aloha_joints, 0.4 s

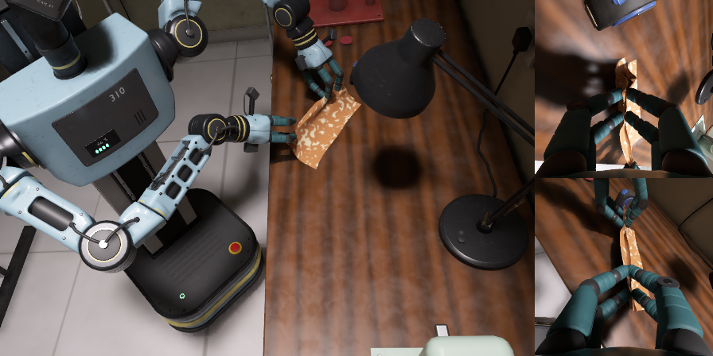R joints 65 -10 -89 98 36 -50 97, 297 316 65, 18 81 -56, 91 8 41, 0, tips 19 1 130, 19 10 132, -19 18 129, -19 3 128. L joints 40 146 -74 139 115 -21 169, 287 477 57, 50 2 -87, 87 3 50, 0, tips 18 9 129, 19 -7 128, -19 -7 128, -19 8 128. Torso joints 561. Camera 846 -116 854, -49 31 -81, 68 72 -14
[0.695, 2.539, -1.291, 2.420, 2.008, -0.367, 2.942, 0.00, 0.018, 0.009, 0.129, 0.019, -0.007, 0.128, -0.019, -0.007, 0.128, -0.019, 0.008, 0.128, 1.131, -0.166, -1.551, 1.704, 0.623, -0.870, 1.700, 0.00, 0.019, 0.001, 0.130, 0.019, 0.010, 0.132, -0.019, 0.018, 0.129, -0.019, 0.003, 0.128, 0.561]

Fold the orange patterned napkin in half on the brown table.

[0.517, 2.455, -1.319, 2.398, 1.894, -0.168, 3.037, 0.00, 0.019, -0.017, 0.112, 0.019, 0.029, 0.099, -0.019, 0.029, 0.099, -0.019, -0.029, 0.099, 1.067, -0.155, -1.613, 1.659, 0.549, -0.800, 1.708, 0.00, 0.019, 0.030, 0.107, 0.019, -0.035, 0.093, -0.019, -0.022, 0.103, -0.019, 0.036, 0.095, 0.599]
